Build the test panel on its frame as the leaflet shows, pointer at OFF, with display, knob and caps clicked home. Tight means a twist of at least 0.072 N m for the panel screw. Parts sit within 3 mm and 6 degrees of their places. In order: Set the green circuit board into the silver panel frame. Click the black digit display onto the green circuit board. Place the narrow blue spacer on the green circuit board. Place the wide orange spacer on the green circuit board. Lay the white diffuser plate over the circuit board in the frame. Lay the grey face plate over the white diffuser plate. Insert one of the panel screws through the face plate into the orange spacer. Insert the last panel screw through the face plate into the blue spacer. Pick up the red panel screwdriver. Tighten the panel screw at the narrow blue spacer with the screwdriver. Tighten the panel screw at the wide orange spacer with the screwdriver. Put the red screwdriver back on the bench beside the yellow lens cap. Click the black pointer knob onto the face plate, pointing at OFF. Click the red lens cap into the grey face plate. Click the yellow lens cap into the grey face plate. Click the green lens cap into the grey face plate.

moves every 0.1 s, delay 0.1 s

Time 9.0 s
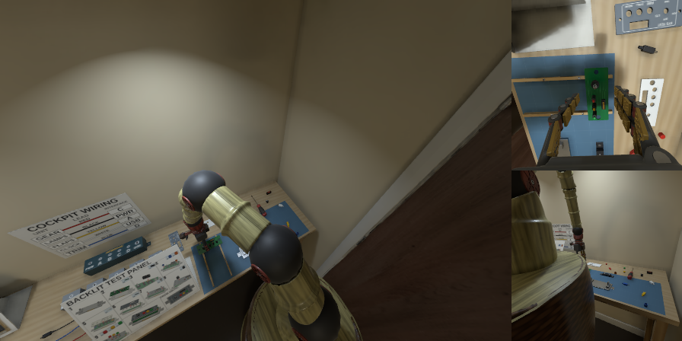C545 R428750351500600500452500588074e469589317

R501520499
R501518499
R502515499
R502512499
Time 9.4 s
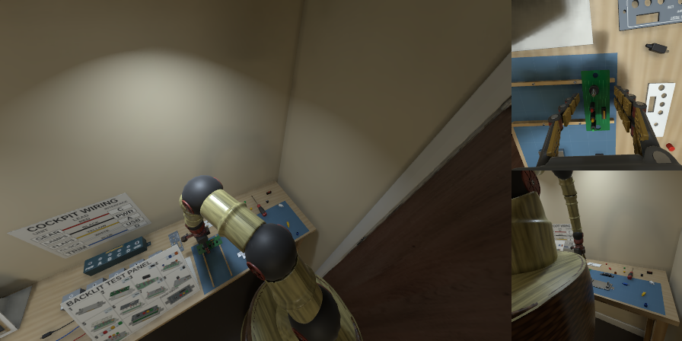C545 R428758351500600500452500588074e467595319

R501508500
R501505500
R501504499
hold
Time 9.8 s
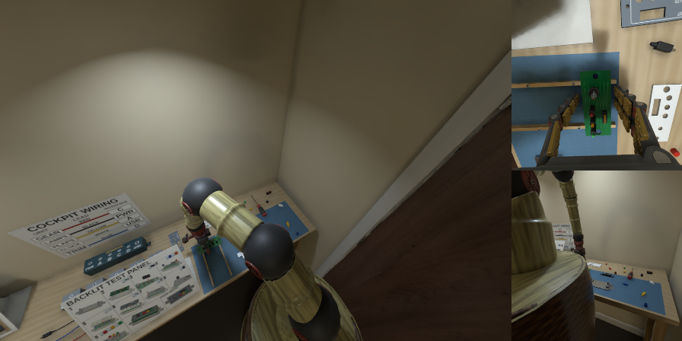C545 R428761351500600500452500588074e465599320

hold
R501498499500500500490
R501493499500500500490
R501492499500500500490
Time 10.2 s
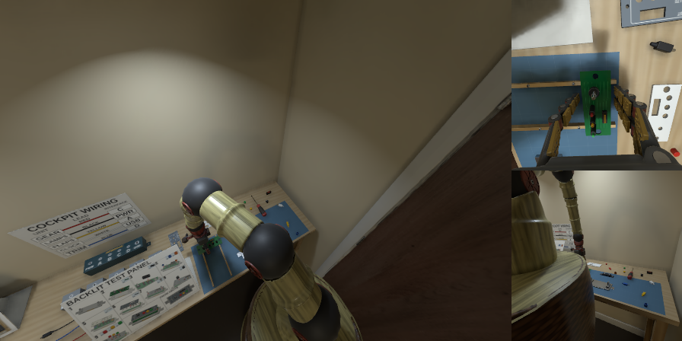C545 R427761351500600500452500588074e465599320

hold
R503496499
R502497500500500501475
hold
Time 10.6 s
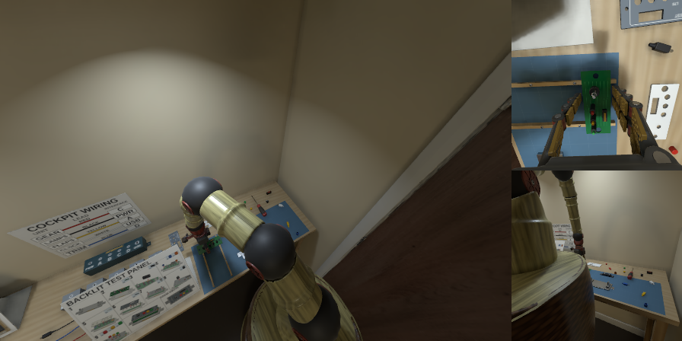C545 R428759351500600500452500588065e466597320

hold
hold
hold
hold
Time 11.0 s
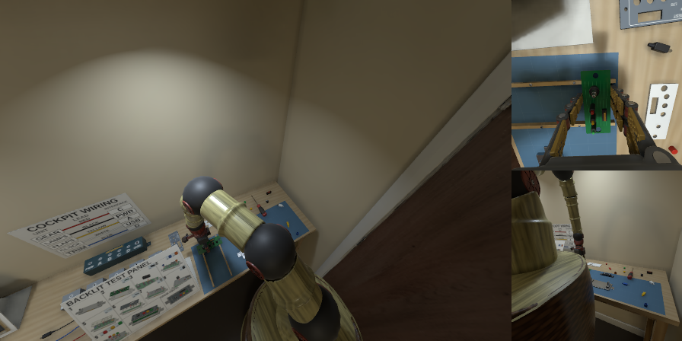C545 R428759351500600500452500588056e466597320

hold
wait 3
R502486499
R502472499
R504457500
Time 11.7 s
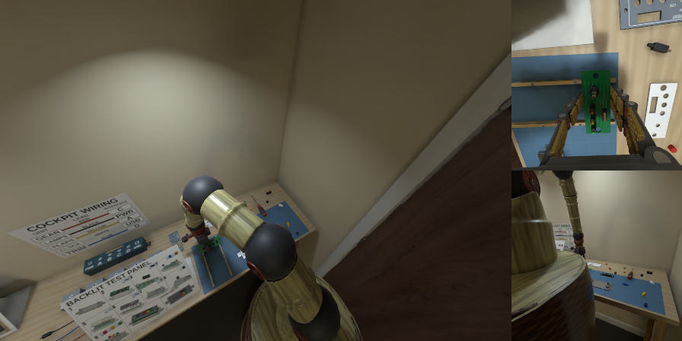C545 R428756351499600500452500588056e467596319

R512455500
R531464503
R552479505
R567492506
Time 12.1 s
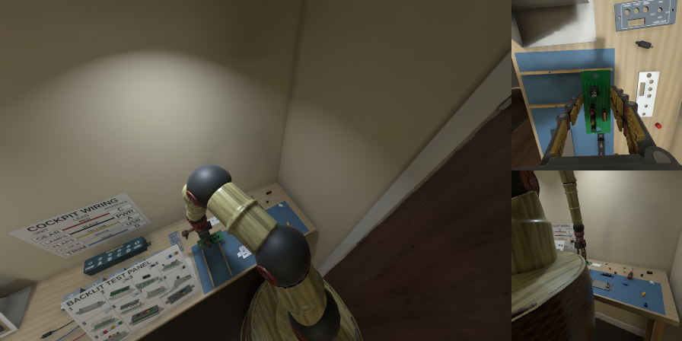C545 R436742352499600500452499588056e474582317

R570497507
R571499507
R570499506
R569498506
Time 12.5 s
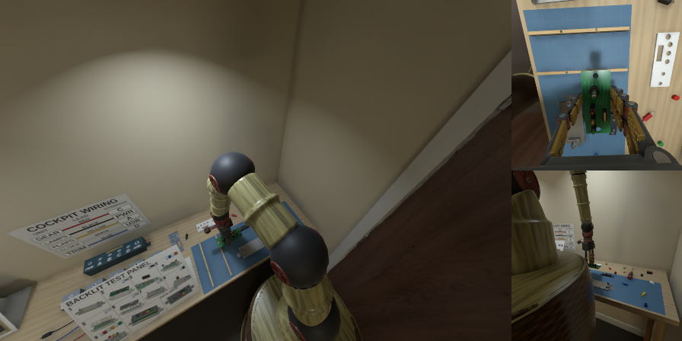C545 R463741354498600500452499588056e488576320

R566500505
R553508505
R538516503
R520521501
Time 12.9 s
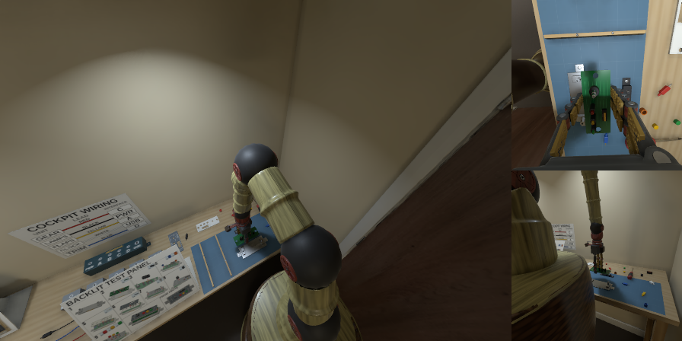C545 R485743357499600500452500588056e501574326

R507518500
R501511498
hold
hold
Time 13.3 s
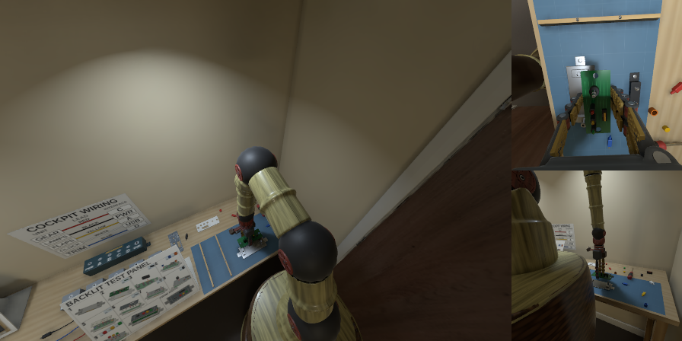C545 R489749356500600500452500588056e503580330

hold
hold
hold
hold
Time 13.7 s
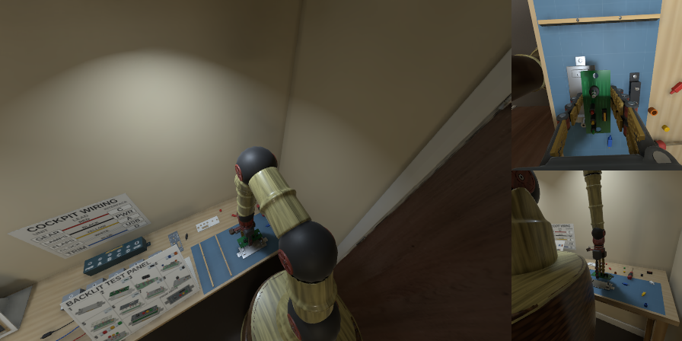C545 R489749357500600500452500588056e502580330

hold
hold
hold
R505498493
R508498486500501500500
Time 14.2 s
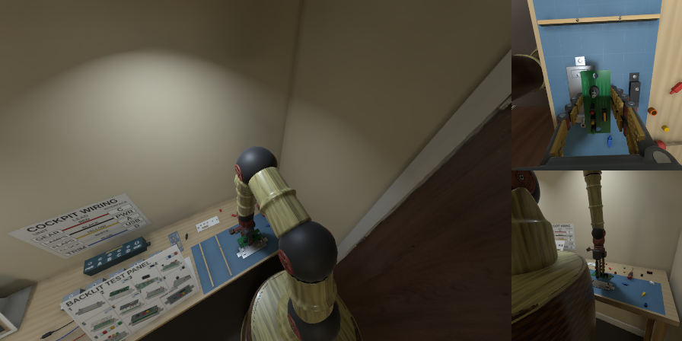C545 R489749357500600500452500588056e502580330

R511499481
R510499481
R507500486
R504501492
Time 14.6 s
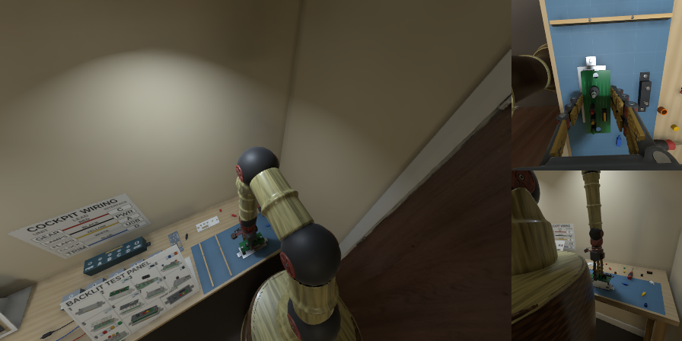C545 R492749350500600500453500588056e503579329

R502503498
R502506499
R502506500
R501505499
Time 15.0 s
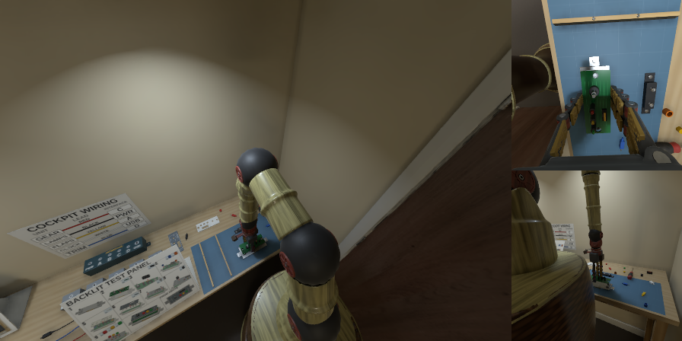C545 R492752349500600500453500588056e503580329

hold
hold
hold
hold
R502500499
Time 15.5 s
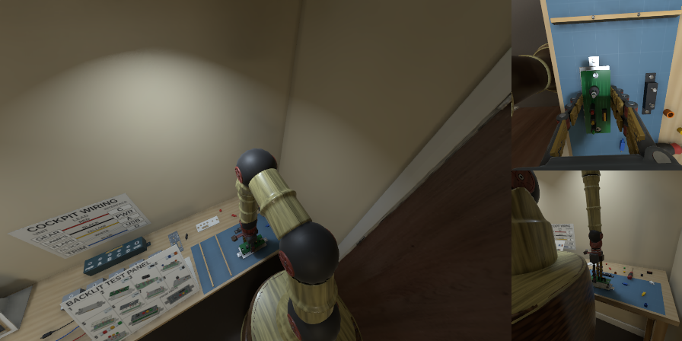C545 R492752349500600500453500588056e502581330

R501499499
hold
hold
hold
R501500498
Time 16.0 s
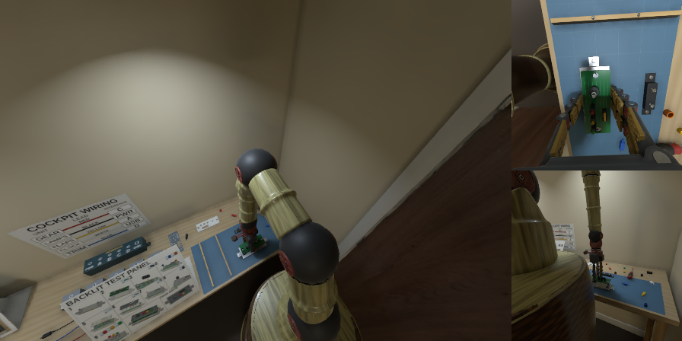C545 R492752349500600500453500588056e502581330

R502500498500501500500
R503500498
R503500499500500500500
R503500499500499500500
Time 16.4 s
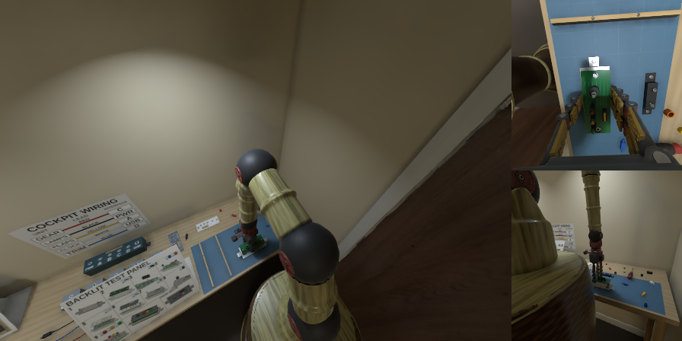C545 R492752349500600500454500589056e502581330

R502500500
R501500500
R501500500500501499500
hold
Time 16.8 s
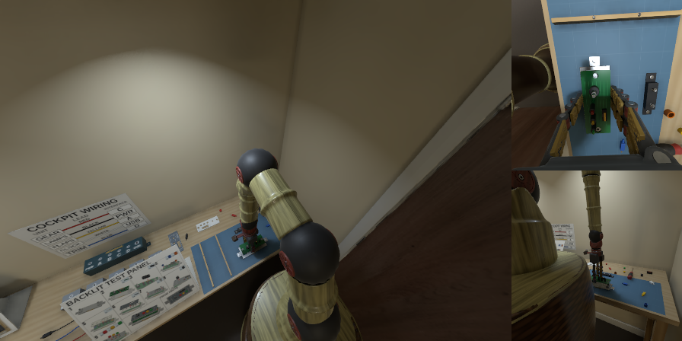C545 R492752349499600500453500588056e503581330

R501501499501500500500
hold
hold
hold
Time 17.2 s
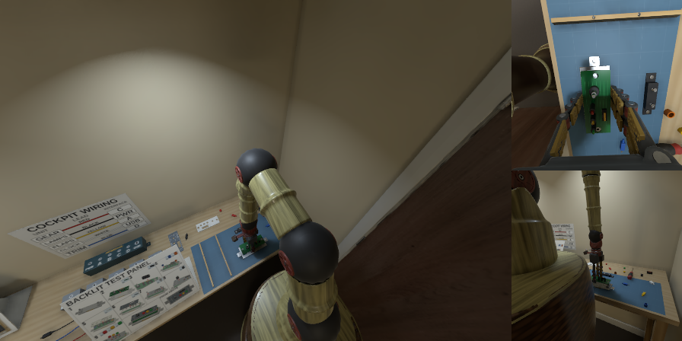C545 R492752349499600500453500588056e502581330

hold
R501500499
R501500500
hold
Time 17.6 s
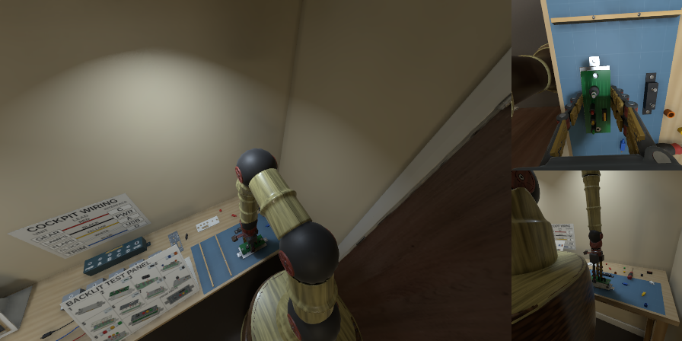C545 R492752349499600500453500588056e502581330

R500500500
R500500499500499499500
R500500498500500499500
R501500498500501500500
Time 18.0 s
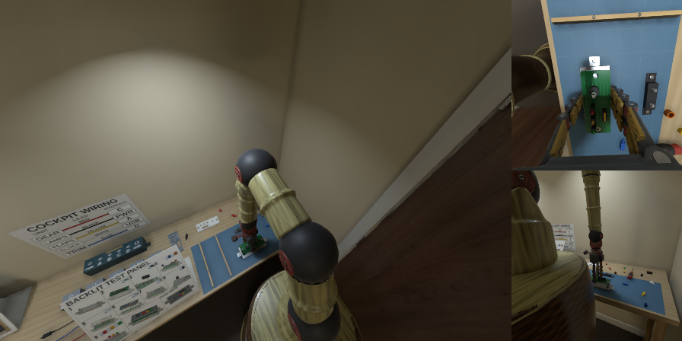C545 R492752349500600500453500588056e502581330

R502500498
R503500499501500500500
R502500500
R502500501500499500500
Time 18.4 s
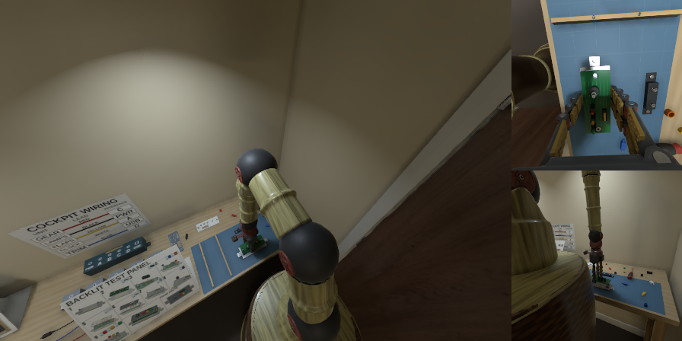C545 R493752349500600500453500588056e502581330

R501500501
R500500501500501499500
R499500500
R499500499501500500500
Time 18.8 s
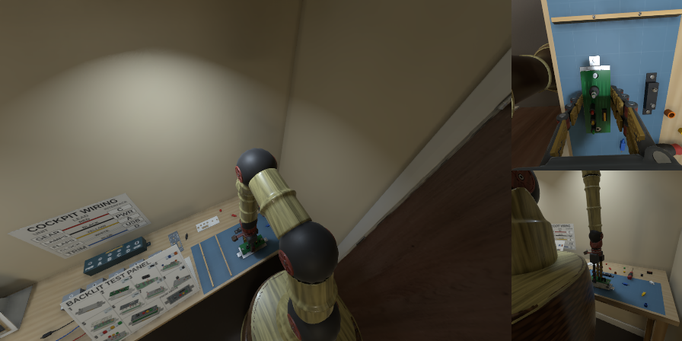C545 R492752349500600499453501588056e502581330

R500500498
R501500498
R502500498
R503500499500501500500
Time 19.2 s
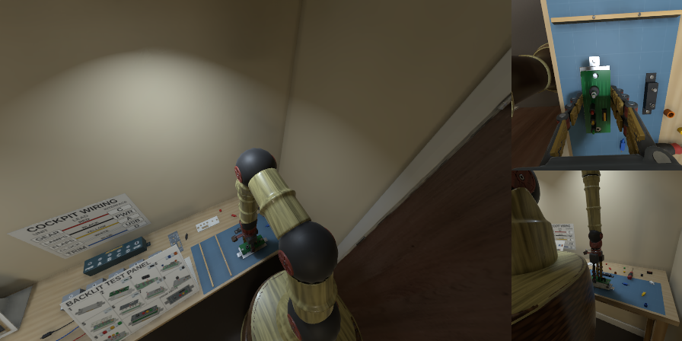C545 R492752349500600500453500588056e502581330

hold
R502501501500500499500
R501501501
R500501500
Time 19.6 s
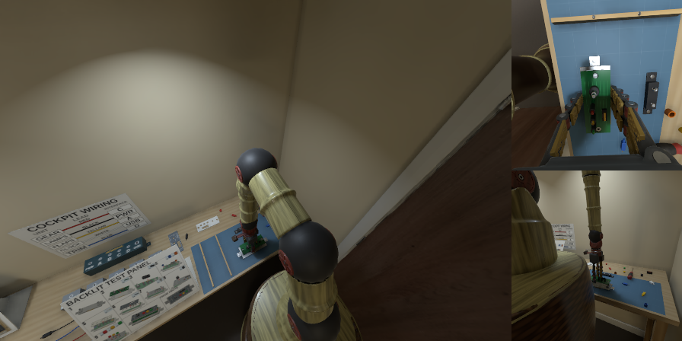C545 R493752349500600500454500589056e502581331

R500501500501500500500
hold
hold
R501500500
hold
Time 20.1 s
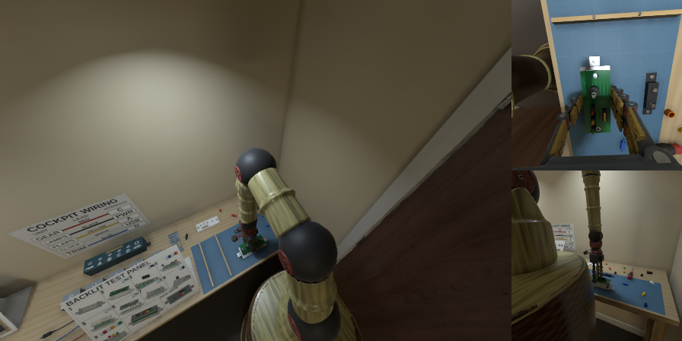C545 R492752349500600500453500588056e502581331

R500500501
hold
R499500500
R499500499500499500500
R500500498500500500500
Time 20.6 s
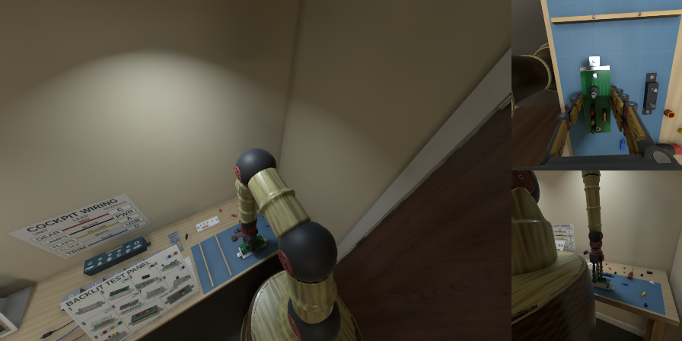C545 R492752349500600500453500588056e501581331

R501500497501501500500
R502500498
R503500498500500500500
R503500500
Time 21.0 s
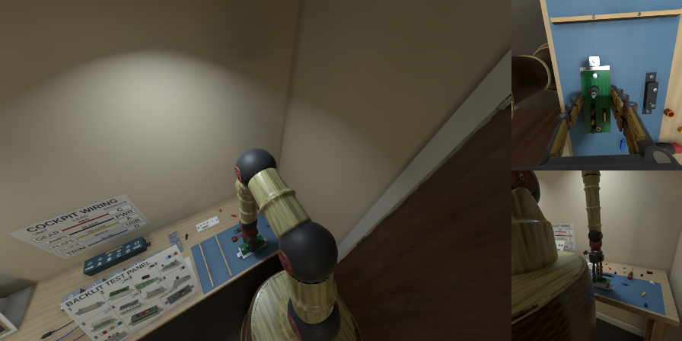C545 R492752348500600501454499589056e502581330

R502500501
R500500502
R499499501
R499499500
